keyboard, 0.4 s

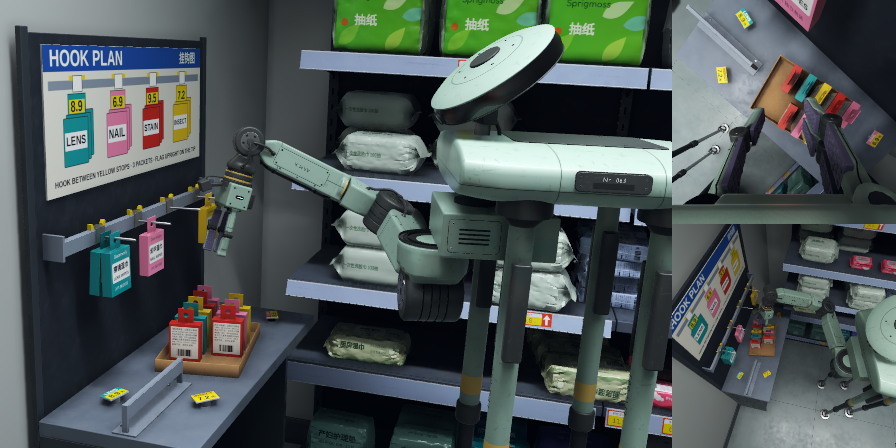R -243 449 1634, -24 96 -18, -46 5 89, 47. Base. Camera 720, 1 23 97, 100 -5 0

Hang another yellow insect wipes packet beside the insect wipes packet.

> d21 f76 w80 k3 q38 j4
